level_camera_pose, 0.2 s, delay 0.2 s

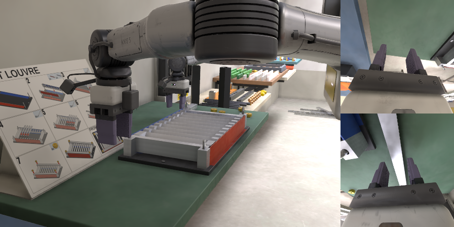R 27 308 1493, 0 100 0, -92 0 39, 45. L -109 215 732, 0 100 0, 40 0 92, 48. Base. Camera 365, 0 23 97, 100 -2 0
R507577623500600500408500539045 L473554433500600500540500592048 B500500500

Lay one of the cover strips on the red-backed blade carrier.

R507584623500600500408500539034
